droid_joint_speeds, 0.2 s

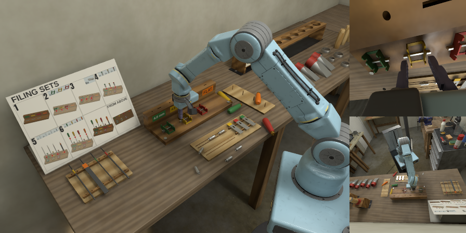R joints 5 43 -8 93 -6 51 -3, 606 -104 58, 0 -1 -100, -45 -89 1, 40. Torso joints 478. Camera 260 765 819, 31 -71 -63, -92 -39 -1

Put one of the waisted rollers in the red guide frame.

[-0.20, -0.23, -0.07, 0.26, 0.04, -0.03, 0.27, 0.73, 0.000]
